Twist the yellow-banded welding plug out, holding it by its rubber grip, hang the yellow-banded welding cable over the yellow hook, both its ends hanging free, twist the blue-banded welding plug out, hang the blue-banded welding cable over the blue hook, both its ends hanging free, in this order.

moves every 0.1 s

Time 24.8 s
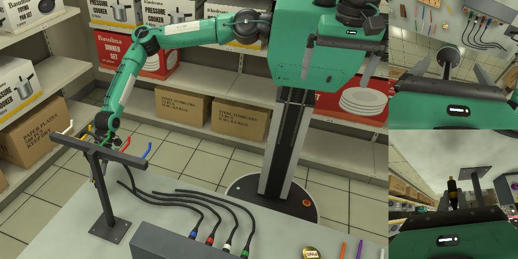C539 R415703430485571431598500478020e454621545 L576582395501600500404501528110e665550415

hold
hold
hold
hold
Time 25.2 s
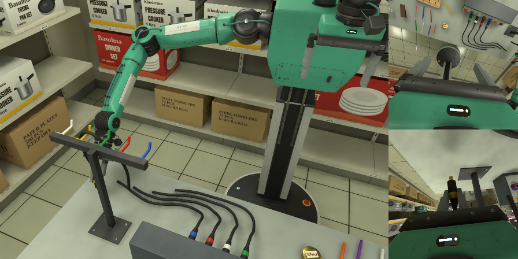C539 R415703430485571431598500478020e454621545 L576582395501600500404501528110e665550415

hold
hold
hold
hold
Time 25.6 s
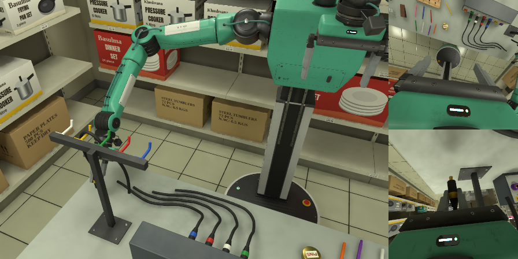C539 R415703430485571431598500478020e454621545 L576582395501600500404501528110e665550415

hold
hold
hold
hold
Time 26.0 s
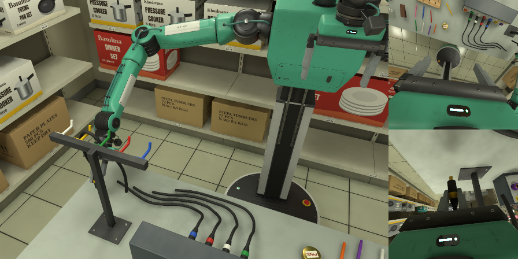C539 R415703430485571431598500478020e454621545 L576582395501600500404501528110e665550415

hold
hold
R501499501500500500528
hold
hold
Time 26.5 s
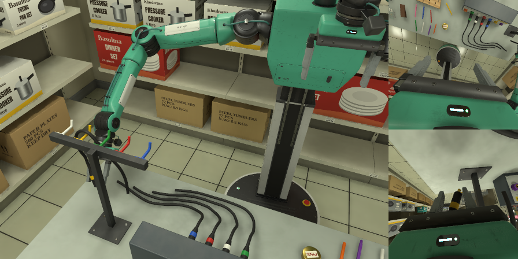C539 R415704431485571431598500478048e454621545 L576582395501600500404501528110e665550415

hold
R502497502
R503494507
R505490513500500501500
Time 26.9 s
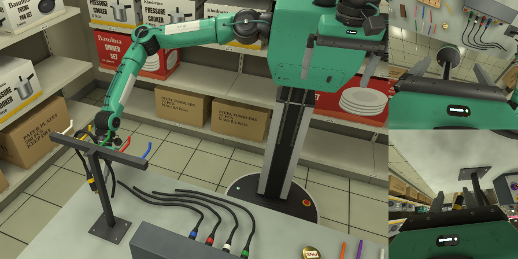C539 R415703431485571431598500478048e454620546 L576582395501600500404501528110e665550415

R508486519501499503500
R510485523502497505500
R511488521503494508500
R512492516504492512500
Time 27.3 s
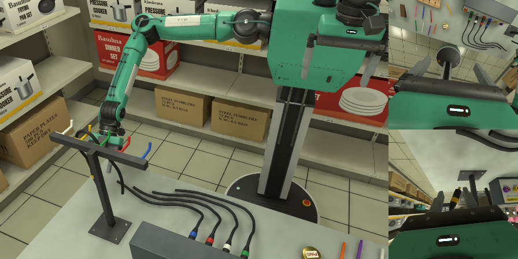C539 R419698440482572432598508483048e454611553 L576582395501600500404501528110e665550415

R514495511505490514500
R516496508506489514500
R518496505506489514500
R520496503505489513500
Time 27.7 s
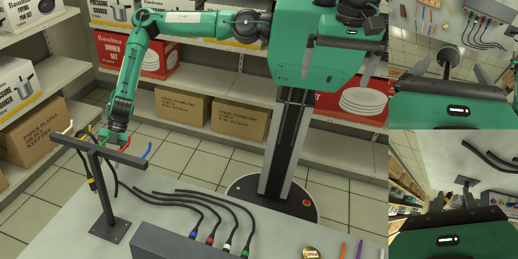C539 R425697444477573436596529500048e455607556 L576582395501600500404501528110e665550415

R522496501505488513500
R523497499506487513500
R525498497506487513500
R527499495505487513500
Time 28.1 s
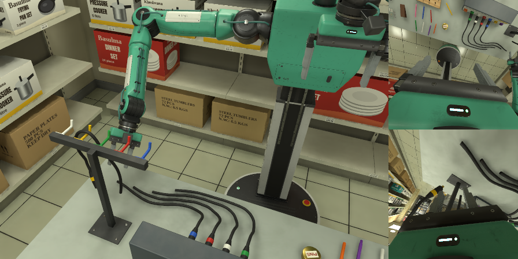C539 R434696443475574437586546520048e455607557 L576582395501600500404501528110e665550415

R528499493504487512500
R529499491504487511500
R530499489504486511500
R530499488504486512500
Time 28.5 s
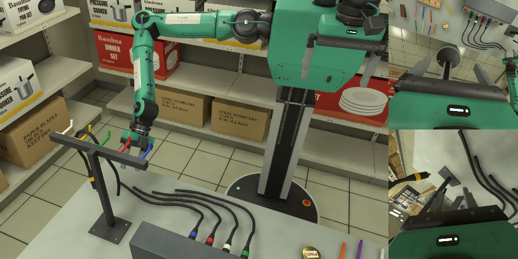C539 R444696440474574437573557537048e455610554 L576582395501600500404501528110e665550415

R531499487504486512500
R532500485504485511500
R531500484503485510500
R531501483502485510500
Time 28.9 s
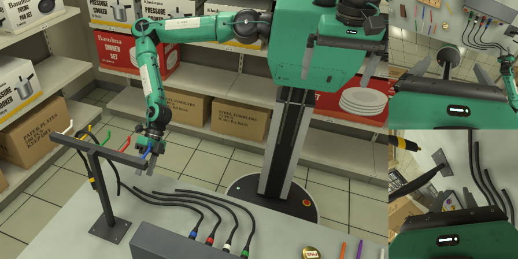C539 R459696432476573436549566557048e454616550 L576582395501600500404501528110e665550415

R531501482502485510500
R530501482502485511500
R530501481501485510500
R529501481500484510500
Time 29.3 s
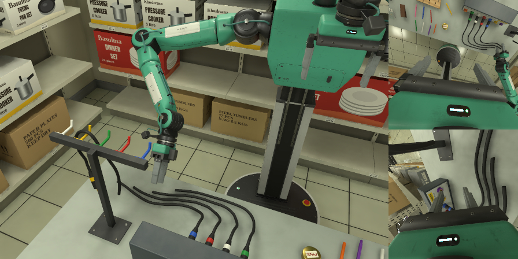C539 R472697424480572433524570567048e455624542 L576582395501600500404501528110e665550415

R528502481500484510500e502513479
R526501480500484509500
R525501480499484509500
R524502481498484509500
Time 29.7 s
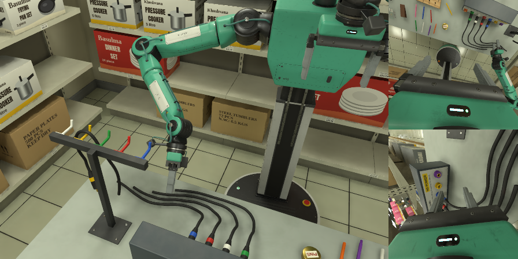C539 R482699415487569429497571570048e456629534 L576582395501600500404501528110e665550415

R523502481498484509500
R521502481497484509500
R519502481496484509500
R517503483496484509500
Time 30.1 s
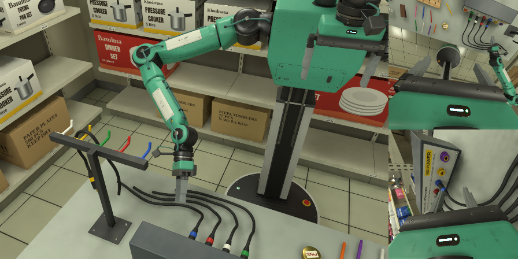C539 R490700407494565425473572564048e457633527 L576582395501600500404501528110e665550415

R515502483496484509500
R513502483495484508500
R512502484494484508500
R509503486493485508500
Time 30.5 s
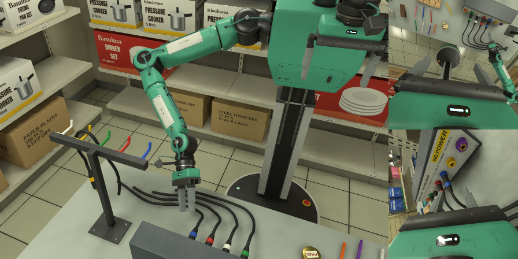C539 R496702398506559420447570548048e458635521 L576582395501600500404501528110e665550415

R507503487493486508500
R505502489494488507500
R503500492496491505500
R502500496497494503500
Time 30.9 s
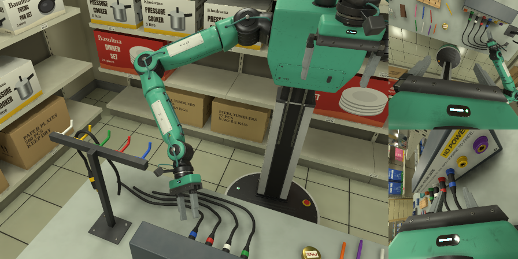C539 R498703393515553417433567531048e459636518 L576582395501600500404501528110e665550415

R502499499
hold
R501499501500500500500
hold
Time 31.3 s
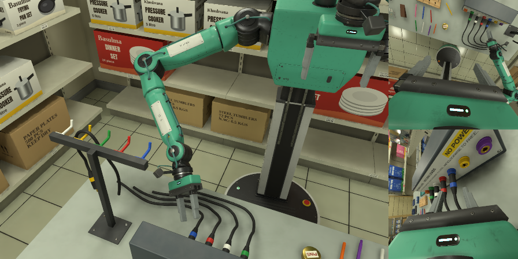C539 R498703392517552417432567528048e459636517 L576582395501600500404501528110e665550415

hold
R503502495
R504505490
R504509485
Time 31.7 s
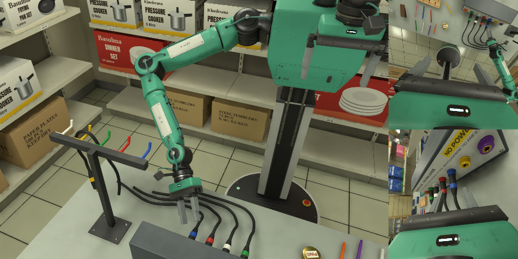C539 R499704391517552417432567528048e460637515 L576582395501600500404501528110e665550415

R505511482
R505510482
R505509485
R505507489
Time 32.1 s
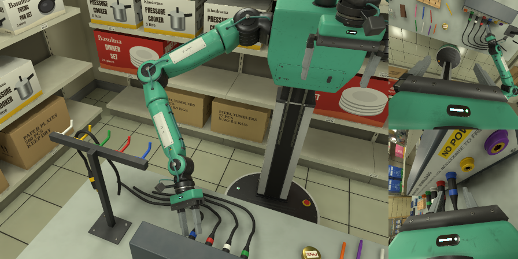C539 R500710382517552417432567528048e464641507 L576582395501600500404501528110e665550415

R504504492500500500500
R502501496
hold
hold
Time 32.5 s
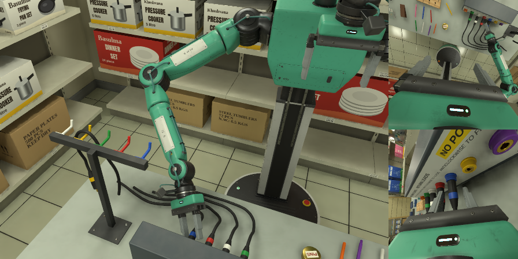C539 R501711380517552417432567528048e465642505 L576582395501600500404501528110e665550415

R501499501500500500460
R501499501500500500460
R502499501500500500462
hold
R502499501500500501500
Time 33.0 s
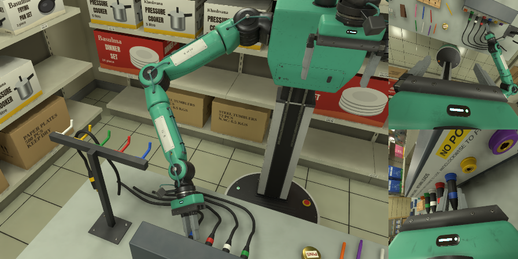C539 R501711380517552417432568528021e465642505 L576582395501600500404501528110e665550415

R501499501501500505500
R501499501503500510500
R501499501505500514500
R501499501506499517500
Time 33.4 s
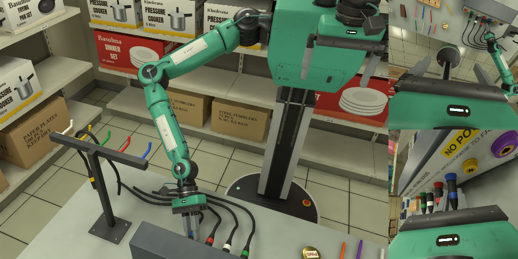C539 R500711380510558419424557532021e464638502 L576582395501600500404501528110e665550415

R501499501507499519500
R501499500507499519500
R501498500507499518500
R501498500507499518500
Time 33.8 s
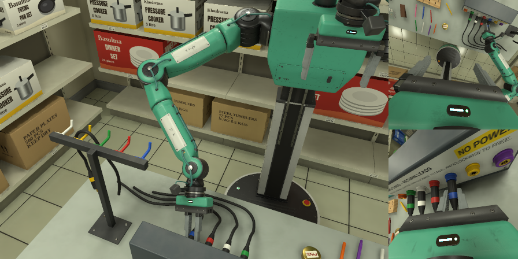C539 R500712380493568427412531537021e466633494 L576582395501600500404501528110e665550415

R501498500507499518500
R501498500507499518500
R502498500506499518500
R502498500507499518500
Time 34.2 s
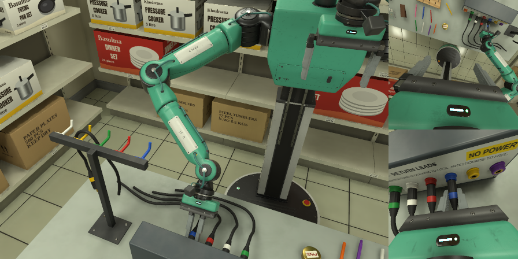C539 R499712380474571434408502539021e469630486 L576582395501600500404501528110e665550415

R502498500507499518500
R502497499506499517500
R502497499507499517500
R502497499507499518500
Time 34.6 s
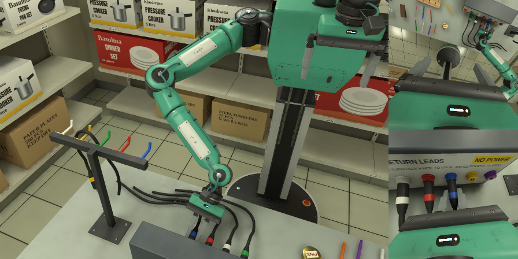C539 R498712381455568442411473537021e475629477 L576582395501600500404501528110e665550415

R503497499507499518500
R503497499507499518500
R503497499507499518500
R503497499507499517500
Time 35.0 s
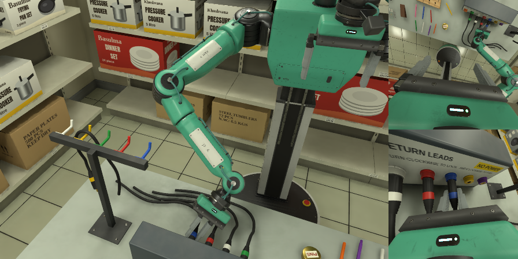C539 R498711381437560450422446533021e482630468 L576582395501600500404501528110e665550415

R503497499507499517500
R504497499507499517500
R504497499506499515500
R504498499505499512500
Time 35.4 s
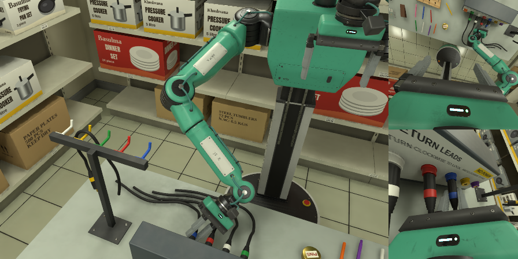C539 R497711381425549455436428527021e489631462 L576582395501600500404501528110e664550415

R505498499
R505498499500498501500
R505499500498498498500
R506499502498498497500
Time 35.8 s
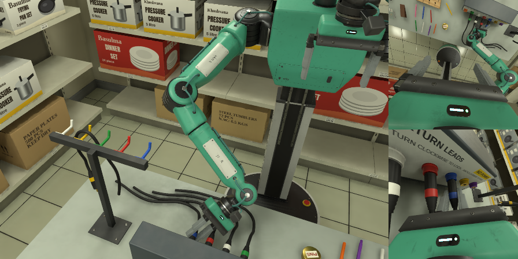C539 R497711381422545457441423525021e491631461 L576582395501600500404501528110e664550415

R507498504498498497500
R508498506
R509498508
R509498508e502498498
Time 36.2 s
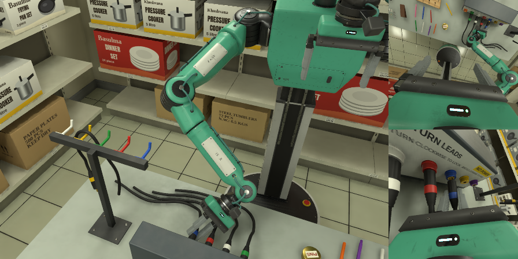C539 R498711383424547456439425526021e489631462 L576582395501600500404501528110e665550415

R507498505e502498498
hold
hold
R500499500
